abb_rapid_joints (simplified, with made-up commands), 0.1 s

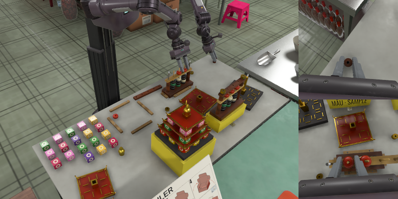R joints 106 -3 -125 97 -68 -15 30, 499 -10 948, 47 -18 -86, -35 -94 0, 31. L joints 87 53 -124 92 -32 -25 -48, 576 322 850, 49 8 -87, 17 -99 0, 20. Torso joints 794. Base. Camera 933 -1152 1812, -37 64 -67, 86 50 0
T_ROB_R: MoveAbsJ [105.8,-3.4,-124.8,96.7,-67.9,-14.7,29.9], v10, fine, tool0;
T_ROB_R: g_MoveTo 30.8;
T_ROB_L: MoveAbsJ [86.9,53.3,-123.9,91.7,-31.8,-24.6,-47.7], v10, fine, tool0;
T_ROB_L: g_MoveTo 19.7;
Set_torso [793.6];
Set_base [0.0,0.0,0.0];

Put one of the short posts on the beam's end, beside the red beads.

T_ROB_R: MoveAbsJ [108.0,-2.3,-123.0,98.4,-69.4,-13.4,30.1], v100, fine, tool0;
T_ROB_L: MoveAbsJ [89.1,54.8,-123.1,94.6,-34.5,-24.8,-47.5], v150, fine, tool0;
T_ROB_L: g_MoveTo 0.4;
Set_base [0.1,0.0,0.0];
